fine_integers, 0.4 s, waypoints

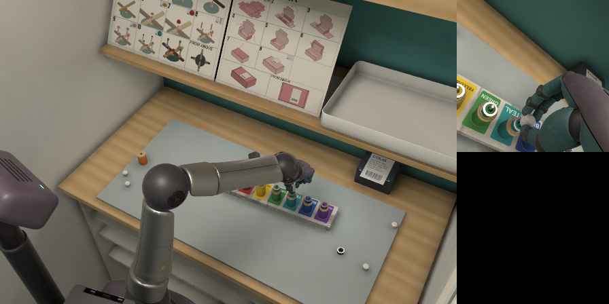R 535 -262 122, 0 1 -100, 98 -21 0, 10, tips 15 35 124, 24 60 125, 6 60 125, -10 43 56, -22 42 51. Base. Camera -416 -421 1277, 65 24 -72, 31 -95 -4
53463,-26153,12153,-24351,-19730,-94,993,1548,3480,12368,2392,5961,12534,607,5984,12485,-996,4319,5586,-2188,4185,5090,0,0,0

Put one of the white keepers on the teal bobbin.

53438,-26228,10548,-24283,-19679,-211,0,1714,4739,11976,2203,5166,12238,585,5521,12294,-1005,4339,5565,-2129,4137,5136,6,20,-1
